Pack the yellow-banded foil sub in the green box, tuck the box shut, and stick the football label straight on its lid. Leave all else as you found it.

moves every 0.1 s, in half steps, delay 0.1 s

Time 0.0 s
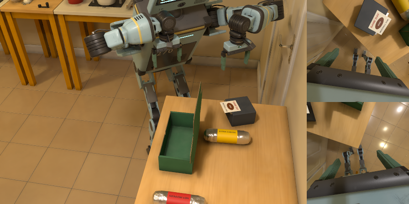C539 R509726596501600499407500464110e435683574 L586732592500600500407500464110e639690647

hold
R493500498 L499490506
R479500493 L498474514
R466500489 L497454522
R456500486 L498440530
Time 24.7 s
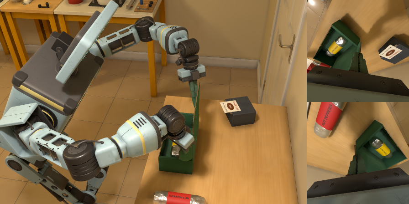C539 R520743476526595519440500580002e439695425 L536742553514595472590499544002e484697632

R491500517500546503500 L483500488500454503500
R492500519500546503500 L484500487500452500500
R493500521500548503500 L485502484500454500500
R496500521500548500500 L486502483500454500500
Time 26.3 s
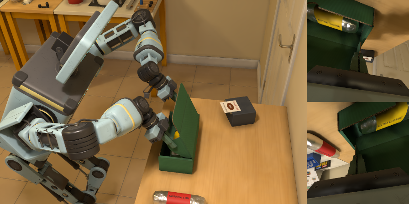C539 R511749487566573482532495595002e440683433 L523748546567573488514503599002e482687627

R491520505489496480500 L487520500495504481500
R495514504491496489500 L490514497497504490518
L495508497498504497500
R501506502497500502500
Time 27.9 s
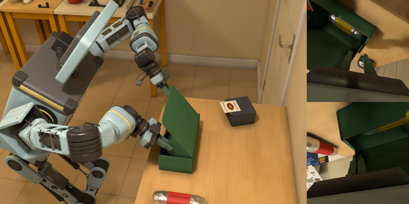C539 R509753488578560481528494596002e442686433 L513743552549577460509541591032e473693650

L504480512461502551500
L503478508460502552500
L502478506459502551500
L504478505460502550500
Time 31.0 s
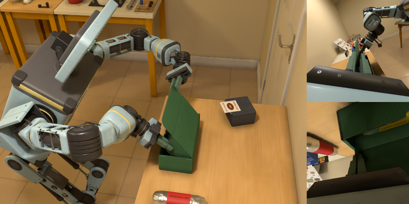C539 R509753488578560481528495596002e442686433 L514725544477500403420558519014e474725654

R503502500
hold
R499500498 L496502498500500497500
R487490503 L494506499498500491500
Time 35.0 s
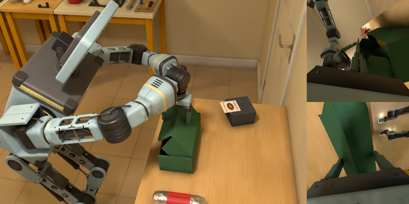C539 R513745519495600501403495524089e460698464 L511745544476501403564576485003e469746653

L502498512e496492508
L504498525
R500506500500502497500 L510502538
R502510499499502493491 L512500547
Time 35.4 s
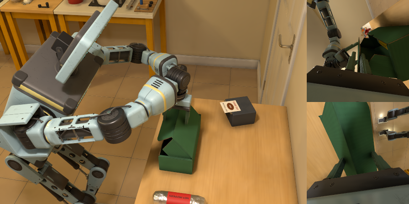C539 R513745519495600501403495523078e460698464 L511744546476500403564575485014e468744654

R503512498496500485500 L512498547
R503514498493500482490 L510500538
R506514498493500478493 L506502523
R506514498494500477492 L503502510
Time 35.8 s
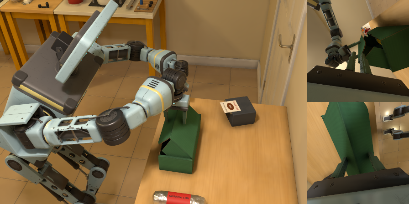C539 R514747519506600499403506524060e459697460 L513744557477500403564575485014e465743659

R506510498496502483492e493486488 L502500503
R505508496497502490500e496490495
hold
hold
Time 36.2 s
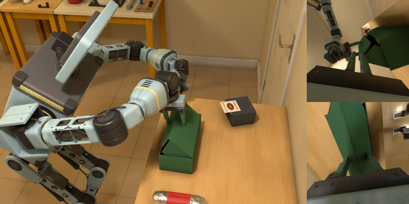C539 R514748519517598496404518524055e458695458 L513744558476500403564575484014e465743659

hold
hold
R503504498499500498497
R503504498499500498496
hold
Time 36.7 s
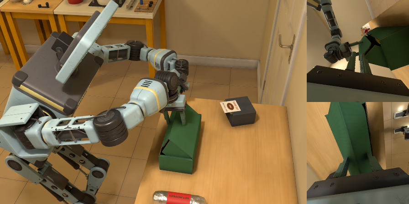C539 R514748518518598496405518524052e458695458 L513744558476500403564575484014e465743659

hold
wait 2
R500500500500500500503
hold
hold
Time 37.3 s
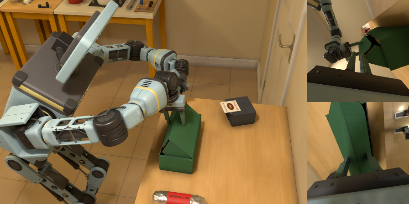C539 R514748518518598496405518523055e458695458 L513744557476500403564575484014e465743659

hold
hold
R499510498498500491497 L512502498501490504528
R496518501495500481496 L524504498500478510500
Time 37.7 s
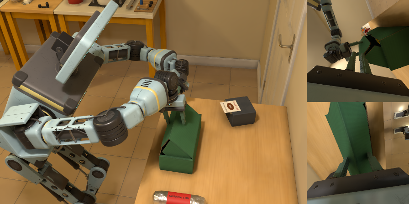C539 R514748519520598496405521523053e458695458 L514744557479500402563576487014e465743659

R491524502492502473500 L537504499498466514500
R488528502490502472500 L550506499499454518500
R488530502492500473500 L558508499500446523500
R491526502494500477500 L562510501500442526500
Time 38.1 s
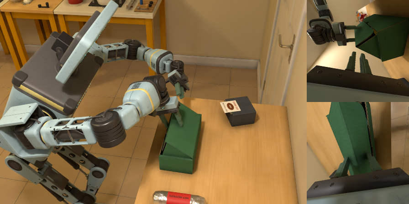C539 R512753519540591490411541522052e457694455 L525745557512499401554584505021e460743663

R493520501498500494500 L565512502500440526500
R493512501503500513518 L565512505501440527500
R491510502507502525500 L563512506500440526500
R488510504509502531500 L560512508502438524500
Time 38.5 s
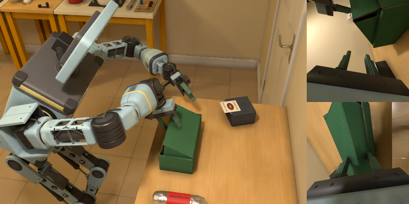C539 R510756519538592490411539522062e457694455 L537748558549504413532592523042e460741665

R487508506511500533500 L559514509500438526500e537462479
R485514507509500534500 L557516514500438526500e541482465
R487522506509500534500 L553520512503440526500
R487524506511500533500 L550518511503440526500
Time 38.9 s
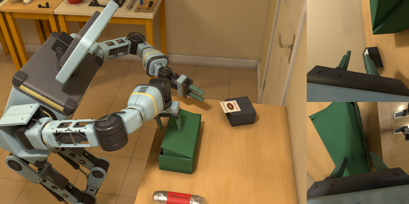C539 R508758520515599496404515525071e458698456 L549751560581516443502595530042e467734661

R490526503508500527500 L547518511501438527500
R494520502505500519500 L543520512501438527500
R498496501503498510500 L537518511502440524500
R498468497501498504500 L530518509502442524500
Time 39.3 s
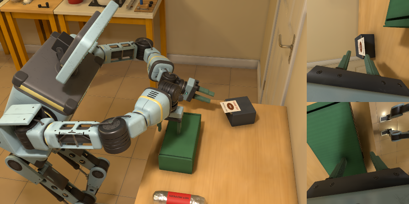C539 R506762520498600501403498525071e460704458 L559755563593534484470592525042e478734646

R494452477 L522518505500448523500
R491448453 L515516503501458517500e527496428
R484452426 L516518500502472512500
R477458403 L516518498501484507500
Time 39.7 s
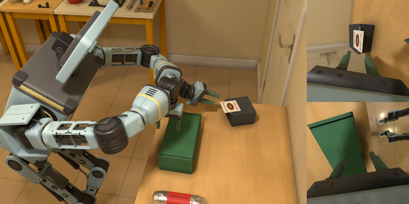C539 R505750511497600501403497525070e456699450 L564759564586548518450586510042e487734626

R475462392e454482417 L510512497
R475460392e448478421
R475460392
R475460392
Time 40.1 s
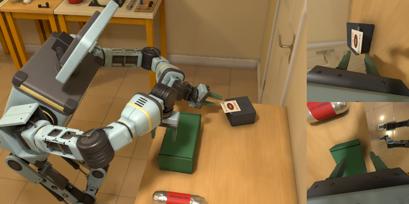C539 R500743490497600501403497525070e448696436 L565760564585549520448585509042e487735624

R477462398
R479466409
R483476434
R489486457
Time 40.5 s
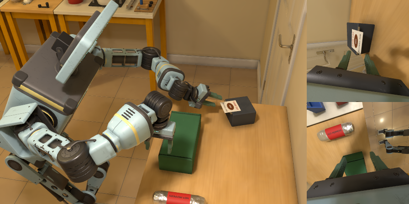C539 R495735467497600501403497525070e435694421 L565760564585549520448585509042e487735624

R497492480
hold
R500500500
hold
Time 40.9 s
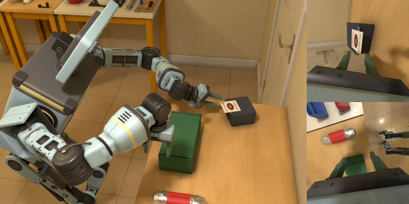C539 R495734464497600500403497525070e434694420 L565760564585549520448585509042e487735624

hold
hold
hold
L499500498
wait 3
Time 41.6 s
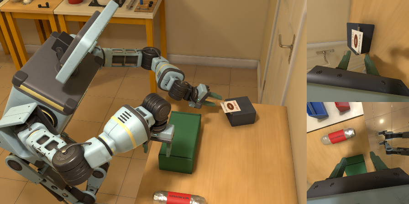C539 R495734464497600500403497525070e434694420 L565760563585549520448585509042e487735624

L515504503
L528508506
L532510505
L529508505
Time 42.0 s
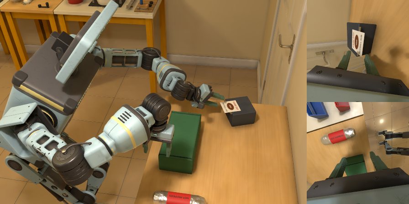C539 R495734464497600500403497525070e434694420 L569761564585549520448585509042e488735623

L517504502
hold
L500500500
L500500500500500500460
L500500500500500500460
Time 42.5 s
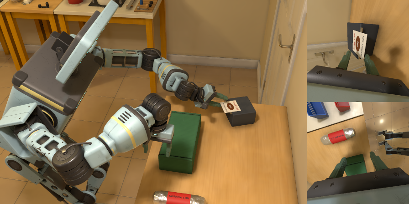C539 R495734464497600500403497525070e434694420 L572762565585549520448585509042e488735622

L500500500500500500460
hold
hold
hold
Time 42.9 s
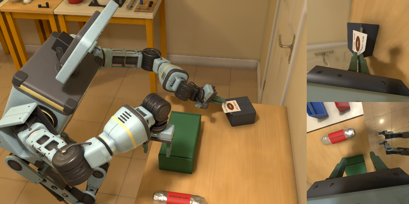C539 R495734464497600500403497525070e434694420 L571762564585550520448585509000e488735622

hold
L502490503
L498480501
L494476502
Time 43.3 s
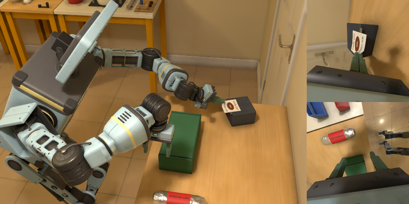C539 R495734464497600500403497525070e434694420 L571761564585550519448585509000e488735622

L492476499
L494484499
hold
hold
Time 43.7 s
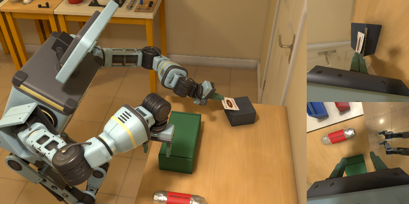C539 R495734464497600500403497525070e434694420 L570757564585549520448585509000e488733623

L492484493
L479468483
L458458467497504502500
L439456452495508507500e505478493
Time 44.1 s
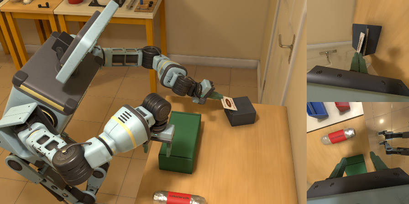C539 R495734464497600500403497525070e434694420 L568753563585549520448585509000e488732622

L421464440494514512500e506480488
L412474432494518515500e504490486
L410482429492520516500e505494481
L409486427491520517500e506494475
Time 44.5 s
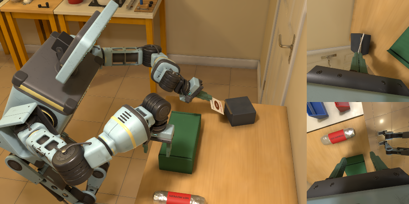C539 R495734464497600500403497525070e434694420 L552745550582556509443581510000e490729619

L409490427490520516500
L409494427491520515500
L414502433493518513500
L425504442494516512500
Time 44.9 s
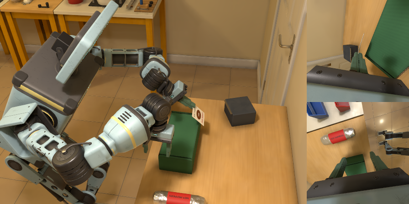C539 R495734464497600500403497525070e434694420 L532743534575566492436575514000e491728612

L445506457495512509500
L465506472496508508500
L482502487
hold
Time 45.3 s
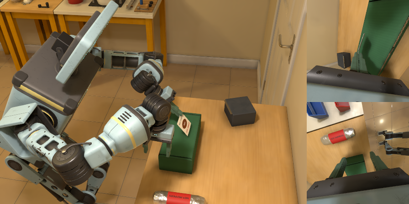C539 R495734464497600500403497525070e434694420 L519744524569571483432571517000e491730606

hold
hold
hold
L504514499502500509500
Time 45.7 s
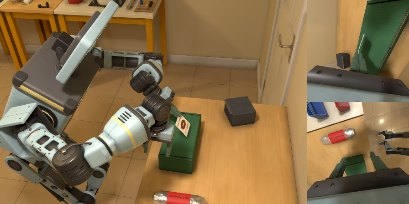C539 R495734464497600500403497525070e434694420 L518744523568571483431570518000e491730605

L506528498504500517500
L504538499507500525500
L503544500511502533500
L496542501510502538500e500498487
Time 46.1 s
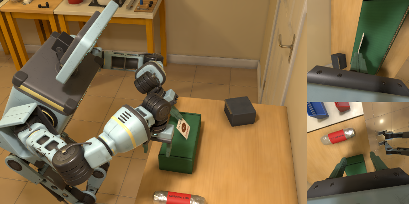C539 R495734464497600500403497525070e434694420 L519750523557581486421559520000e491733603

L491536502510500538500e504478492
L488530502510500535500e504472492
L488528502509500534500e503478490
L494522502507500528500e501488489
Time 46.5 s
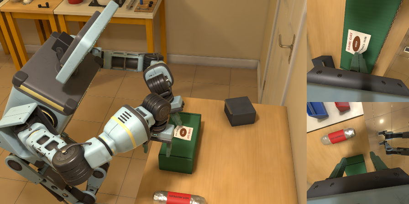C539 R495733464497600500403497525070e434694420 L517758523532594492409533524000e491728601

L497518502505500519513
L496516501503500510500
hold
hold
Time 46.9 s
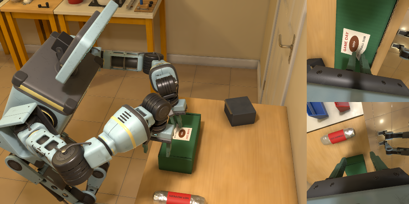C539 R495734464497600500403497525070e434694420 L516761523520598495405521524013e491728600

L503500500500500500500
L503488500502500503500e502480499
L500474500502500506529e503464495
L498468494502500509500e503460490
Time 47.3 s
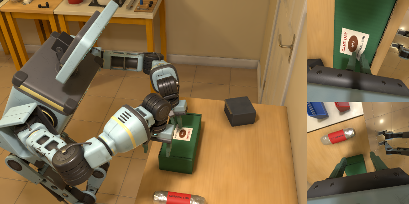C539 R495734464497600500403497525070e434694420 L517760523519598495405519524013e492726600

L497476487503500510500e501462479
L500492464503500510500e496472463
L502508448502500509500e494484444
Re497496500 L502522445502500506500
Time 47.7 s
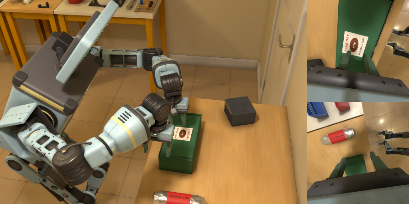C539 R495733464497600500403497525070e434694420 L517755520512599497404512524042e492718595

L501532453501500504500
L502534473500500503500
L501532492500500503500
L502518499502500509500
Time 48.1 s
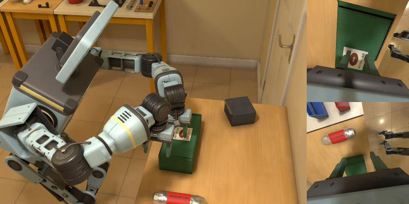C539 R495734464497600500403497525070e434694420 L517762510507600498403507525042e490720584

L500506500504500515500
L501496502504500512500
L501488507
L506488523
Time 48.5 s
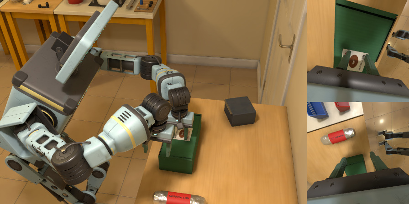C539 R495734464497600500403497525070e434694420 L517762510499600501403499525042e489720581

L510494535
L507510528
L502520512499500498500
L501514502498500491500
